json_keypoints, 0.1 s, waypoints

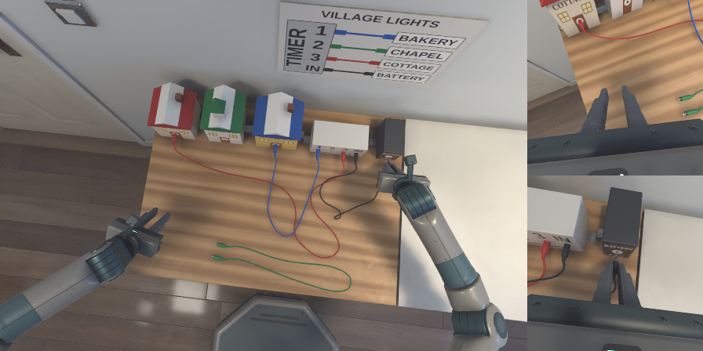R 775 -269 52, 51 0 -86, 0 -100 0, 11. L 551 396 111, 50 -13 -86, -26 -97 0, 28. Base. Camera 487 72 1166, 20 4 -98, 11 -99 -2
{"right": {"points": [713.8, -268.8, 155.2, 774.9, -253.6, 51.9, 774.8, -284.5, 51.9]}, "left": {"points": [490.9, 411.6, 214.2, 544.7, 373.0, 111.3, 557.0, 419.3, 111.5]}, "base": [0.0, 0.0, 0.000]}

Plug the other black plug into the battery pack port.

{"right": {"points": [720.5, -269.8, 154.6, 781.0, -259.8, 51.0, 781.0, -279.8, 51.0]}, "left": {"points": [490.6, 412.4, 214.2, 544.8, 373.1, 111.8, 557.0, 419.4, 111.6]}, "base": [-0.2, 0.0, 0.000]}
